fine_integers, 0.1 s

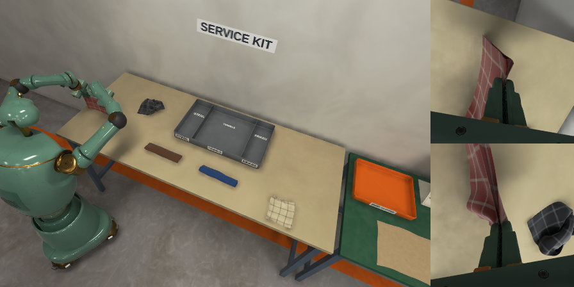R 618 -122 141, 37 -1 -93, 93 0 37, 3. L 624 78 141, 38 1 -93, 93 0 38, 3. Base. Camera -287 -1095 1287, 60 17 -78, 35 -93 7
61764,-12222,14061,20140,20100,3801,275,62418,7846,14137,20163,20115,4038,280,0,0,0

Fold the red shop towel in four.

61756,-12230,14046,20131,20099,3774,0,62408,7855,14105,20171,20121,4031,66,1,-2,-2
